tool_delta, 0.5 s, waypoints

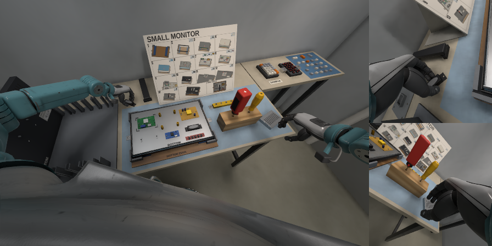R 388 438 234, -3 99 17, -16 -17 97, 34, tips 15 23 125, 21 72 125, 4 71 125. L -313 555 488, -1 100 0, -41 0 -91, 27, tips 15 -26 124, 21 -68 126, 4 -68 125. Base. Head 16 58. Camera 563, 0 85 53, 100 0 0

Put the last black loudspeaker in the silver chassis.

R500500500500500500501t500499500i500500500m500500500 L500500500500500500478t500498500i500505500m500509500
